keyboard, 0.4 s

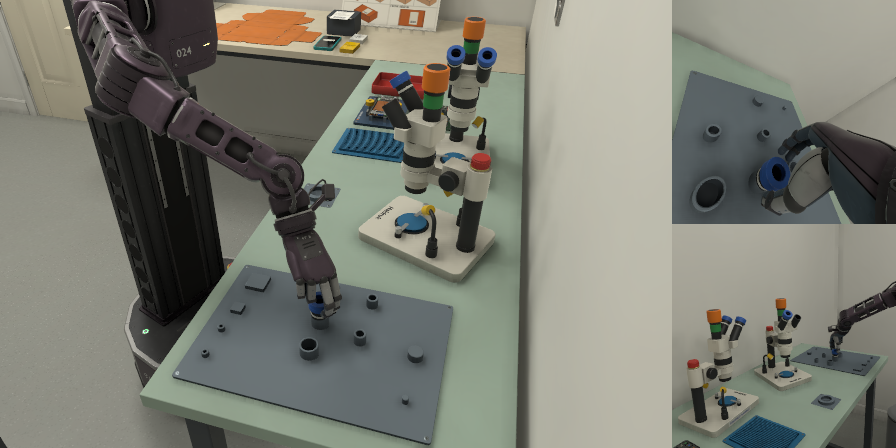R -25 592 617, -1 100 1, 49 1 -87, 46, tips 12 10 105, 20 69 105, 5 69 105, -8 34 56, -18 33 50. Base. Camera 651, 0 59 81, 100 0 0

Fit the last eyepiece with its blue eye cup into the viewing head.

> a1 f3
